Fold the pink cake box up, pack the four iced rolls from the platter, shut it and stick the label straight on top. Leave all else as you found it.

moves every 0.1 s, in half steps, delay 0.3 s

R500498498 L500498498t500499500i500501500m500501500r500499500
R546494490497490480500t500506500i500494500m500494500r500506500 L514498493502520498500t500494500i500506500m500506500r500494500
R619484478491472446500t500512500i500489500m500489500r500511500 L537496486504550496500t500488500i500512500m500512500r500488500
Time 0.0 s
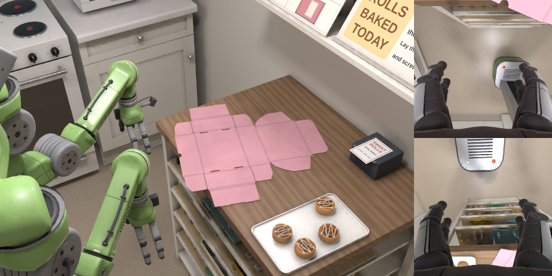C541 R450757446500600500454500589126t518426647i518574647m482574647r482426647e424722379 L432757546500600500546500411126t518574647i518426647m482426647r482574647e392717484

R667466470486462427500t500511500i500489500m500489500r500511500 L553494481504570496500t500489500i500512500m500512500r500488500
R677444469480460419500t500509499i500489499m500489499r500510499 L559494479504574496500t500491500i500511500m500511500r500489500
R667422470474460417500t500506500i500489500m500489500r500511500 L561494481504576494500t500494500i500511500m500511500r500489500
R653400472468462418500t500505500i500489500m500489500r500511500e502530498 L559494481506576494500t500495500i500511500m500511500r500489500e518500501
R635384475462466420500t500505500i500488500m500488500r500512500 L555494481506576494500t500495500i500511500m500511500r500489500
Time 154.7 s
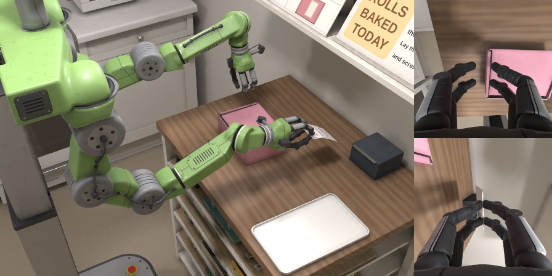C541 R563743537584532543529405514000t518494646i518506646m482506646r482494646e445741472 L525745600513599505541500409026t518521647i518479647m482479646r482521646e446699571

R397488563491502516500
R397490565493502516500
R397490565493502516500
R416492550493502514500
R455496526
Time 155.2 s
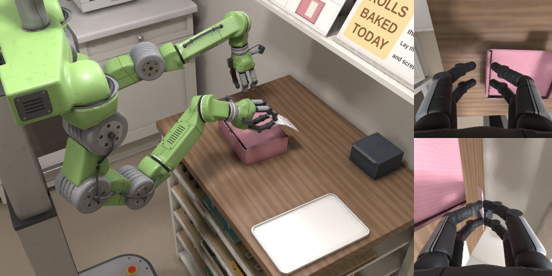C541 R537740552580547537543412519000t518494646i518506646m482506646r482494646e440738475 L525745600513599506541500409026t518521647i518479647m482479646r482521646e446699571

hold
hold
hold
hold
R498500500
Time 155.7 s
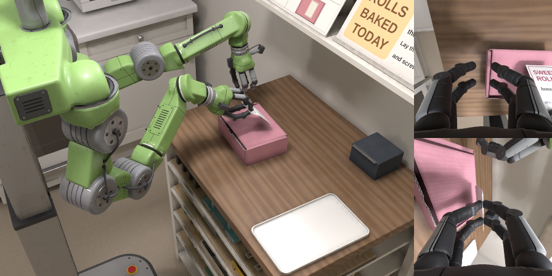C541 R524739561577554534549416522000t518494646i518506646m482506646r482494646e439736479 L525745600513599505541500409026t518521647i518479647m482479646r482521646e446699571

R498502500
hold
hold
hold
R494512498498500502500e498490494 L512502465498500504500
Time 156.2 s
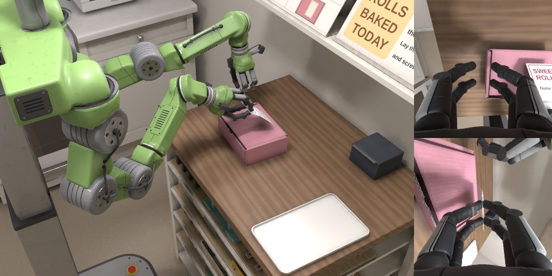C541 R524739561577554534550416522000t518494646i518506646m482506646r482494646e439736479 L525745600513599505541500409026t518521647i518479647m482479646r482521646e446699571

R490524497498500504500 L527506435496500506500
R490530493498500504500 L534508418498502508500
R490532491498500504500e498504496 L532512418498502508500e539492470
R490528493498498504500e496506492 L532510420496500506500
R488528495498498504500 L528516422496500506500
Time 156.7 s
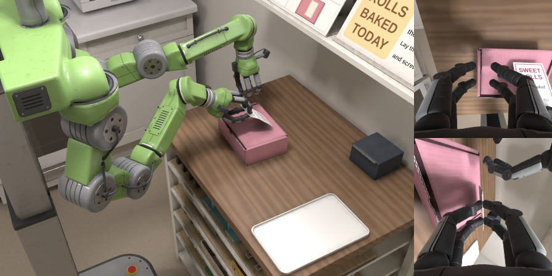C541 R522744560576556533551417523000t518494646i518506646m482506646r482494646e438735477 L529747590508600504540500408026t518521647i518479647m482479646r482521646e450695567

R488526497498500504500 L526516425496500506500
R488528497498500506500 L524520429496500506500
R496522498495500512500 L514520455
R506516502493500516500 L503522484
R510508505493500516500 L498524500
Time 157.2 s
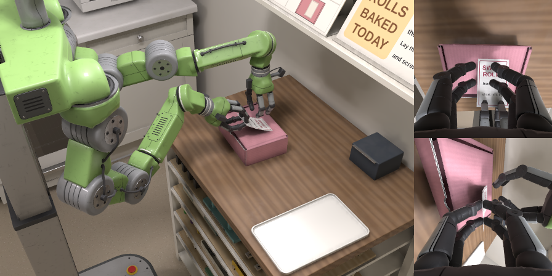C541 R520752559573560533555420525000t518494646i518506646m482506646r482494646e437736475 L538751569501600501540500408026t518521647i518479647m482479646r482521646e460691559

R506506506493500514500 L496526502
R502502504 L496524502
L496522500
R498498498 L496518498
L496514498
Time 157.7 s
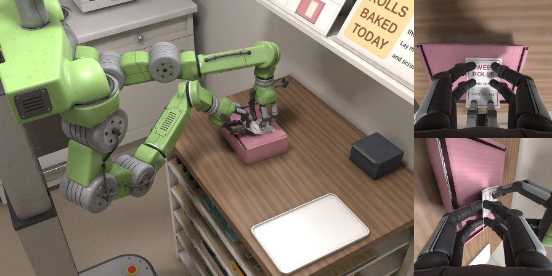C541 R522755560565570529564429529000t518494646i518506646m482506646r482494646e441734480 L538758567501600501540500408026t518521647i518479647m482479646r482521646e460693558

L496516498
R498496500500500500500 L496518498r500501501e506498500
Le504498500
Lm500500502
Lr500502502
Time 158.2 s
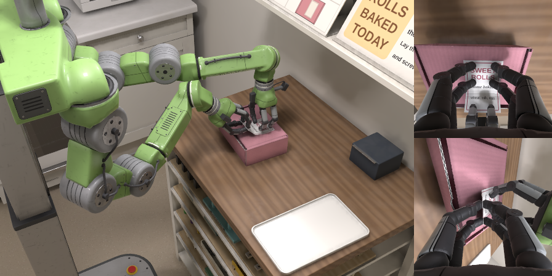C541 R522756560565571529564429529000t518494646i518506646m482506646r482494646e441733480 L539760567502600501540500408026t518521647i518479647m482479646r482520645e461693558

Lm500499502
Rt500508496i500489495m500490496r500510495
Rt500503499i500496499m500496499r500504499
Rt500499500i500501500m500501500r500499500 Lr500503502
Rt500499500i500501500r500499500
